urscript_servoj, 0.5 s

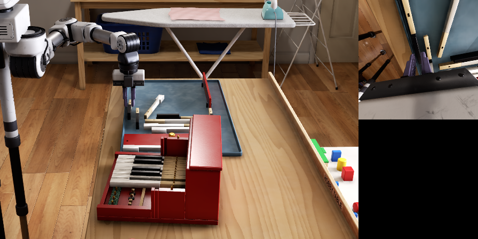R joints -82 91 83 134 84 94 37, 571 86 57, 0 0 -100, 100 0 0, 14. Torso joints 600. Base. Camera 654 -1842 843, 5 91 -40, 100 -5 1
servoj([-1.4248, 1.5959, 1.4551, 2.3410, 1.4680, 1.6365, 0.6521])
rq_move(222)
set_torso([0.600])
set_base([0.000, 0.000, 0.0000])

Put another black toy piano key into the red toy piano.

servoj([-1.4293, 1.5916, 1.4705, 2.3398, 1.4832, 1.6320, 0.6585])
